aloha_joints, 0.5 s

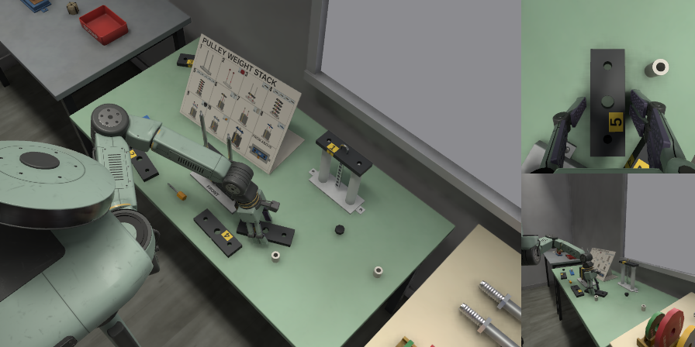R joints -67 100 104 133 93 56 -5, 607 -44 26, 14 -26 -96, -87 -50 1, 71. Torso joints 615. Base. Camera 84 -603 1418, 39 42 -82, 73 -69 -1
[-1.171, 1.753, 1.822, 2.322, 1.630, 0.969, -0.093, 0.59, 0.615, 0.000, 0.000, 0.000]

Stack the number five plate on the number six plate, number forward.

[-1.627, 1.408, 1.929, 2.342, 1.491, 0.610, 0.512, 0.59, 0.616, 0.000, 0.000, 0.000]
